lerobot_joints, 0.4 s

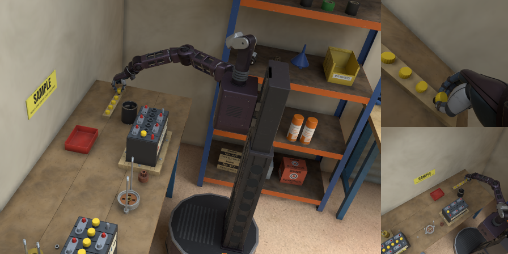R joints 89 41 -115 56 91 -33 21, 664 -308 829, 0 0 -100, 100 1 0, 17, tips 13 24 104, 20 53 105, 5 55 105, -8 34 50, -18 33 45. Torso joints 602. Base. Camera 133 1497 2011, 5 -80 -59, -98 -16 13
{"j1.pos": 88.9, "j2.pos": 40.9, "j3.pos": -114.6, "j4.pos": 55.6, "j5.pos": 90.9, "j6.pos": -33.2, "j7.pos": 20.6, "grip.pos": 21, "thumb_x.pos": 12.5, "thumb_y.pos": 24.3, "thumb_z.pos": 103.9, "index_x.pos": 20.2, "index_y.pos": 52.9, "index_z.pos": 105.0, "middle_x.pos": 4.5, "middle_y.pos": 55.1, "middle_z.pos": 105.3, "ring_x.pos": -8.0, "ring_y.pos": 33.6, "ring_z.pos": 50.0, "little_x.pos": -17.5, "little_y.pos": 32.9, "little_z.pos": 45.2, "t1.pos": 601.6, "forward.pos": 0.0, "left.pos": 0.0, "turn_left.pos": 0.0}

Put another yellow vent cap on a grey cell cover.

{"j1.pos": 100.7, "j2.pos": 45.0, "j3.pos": -116.8, "j4.pos": 69.1, "j5.pos": 90.2, "j6.pos": -39.9, "j7.pos": 22.8, "grip.pos": 2, "thumb_x.pos": 13.5, "thumb_y.pos": 37.4, "thumb_z.pos": 100.0, "index_x.pos": 19.1, "index_y.pos": 46.5, "index_z.pos": 103.0, "middle_x.pos": 5.5, "middle_y.pos": 48.1, "middle_z.pos": 103.3, "ring_x.pos": -8.0, "ring_y.pos": 34.5, "ring_z.pos": 47.5, "little_x.pos": -17.6, "little_y.pos": 34.0, "little_z.pos": 43.8, "t1.pos": 600.9, "forward.pos": 0.1, "left.pos": 0.0, "turn_left.pos": 0.0}
